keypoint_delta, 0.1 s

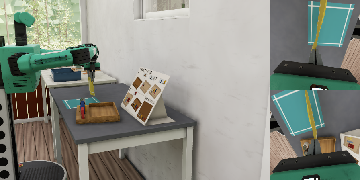R -299 356 1933, 0 100 0, 96 0 27, 2. L -354 358 2138, -1 100 1, -97 -1 -26, 2. Base. Camera 546, 0 22 98, 100 1 0

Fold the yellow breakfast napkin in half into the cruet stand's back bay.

R513500452503499502495499499 L516501455496499498505499499 B500500500
